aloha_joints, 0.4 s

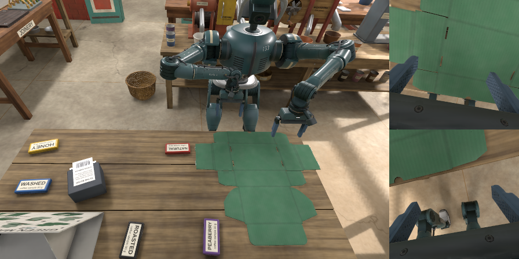R joints 97 39 -99 138 74 -86 100, 335 -113 80, 28 0 -96, 0 -100 0, 110. L joints 119 18 -120 78 -63 74 -129, 546 96 167, 11 0 -99, 0 -100 0, 106. Torso joints 314. Base. Camera 1143 -340 828, -68 5 -73, 2 100 5
[2.076, 0.317, -2.094, 1.366, -1.107, 1.292, -2.260, 0.96, 1.686, 0.688, -1.719, 2.410, 1.297, -1.497, 1.743, 1.00, 0.314, 0.000, 0.000, 0.000]

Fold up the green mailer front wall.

[1.950, 0.179, -2.140, 1.257, -1.166, 1.148, -2.213, 0.96, 1.689, 0.687, -1.716, 2.411, 1.303, -1.499, 1.743, 1.00, 0.313, 0.000, 0.000, 0.000]
